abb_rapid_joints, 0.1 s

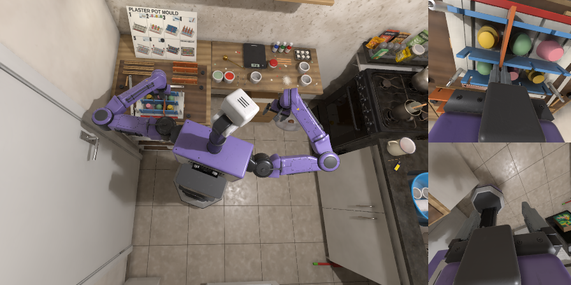R joints 124 69 81 125 68 126 -167, 380 -247 229, 0 0 -100, 0 -100 0, 94. L joints 88 109 89 136 -58 -106 -99, 316 401 71, 0 0 -100, -34 94 0, 5. Torso joints 727. Base. Camera -179 2 1193, 29 1 -96, 34 -93 10
T_ROB_R: MoveAbsJ [123.7,69.1,80.7,125.3,67.9,126.3,-167.1], vmax, fine, tool0;
T_ROB_R: g_MoveTo 94.0;
T_ROB_L: MoveAbsJ [87.7,108.6,89.4,136.2,-58.1,-105.7,-99.1], vmax, fine, tool0;
T_ROB_L: g_MoveTo 4.9;
Set_torso [727.2];
Set_base [0.0,0.0,0.0];

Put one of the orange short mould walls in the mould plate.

T_ROB_R: MoveAbsJ [123.7,69.0,80.7,125.2,67.9,126.3,-167.1], vmax, fine, tool0;
T_ROB_L: MoveAbsJ [87.7,108.6,89.2,136.1,-58.4,-105.5,-99.2], vmax, fine, tool0;
T_ROB_L: g_MoveTo 19.9;
